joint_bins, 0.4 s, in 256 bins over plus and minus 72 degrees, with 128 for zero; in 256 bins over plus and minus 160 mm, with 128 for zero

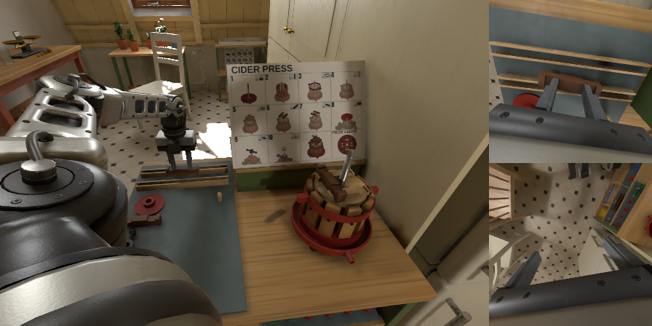R joints -16 133 37 102 -46 94 -146, 369 -283 429, 0 0 -100, 0 100 0, 110. L joints 72 85 -98 56 -76 67 21, 312 675 72, 0 0 -100, 80 -60 0, 42. Torso joints 431. Base. Head 52 37. Camera 94 68 539, 50 63 -60, 78 -62 0

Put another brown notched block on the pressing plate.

128 128 128 128 128 128 128 255 143 136 144 150 109 154 124 74 128 128 128 128 128 128
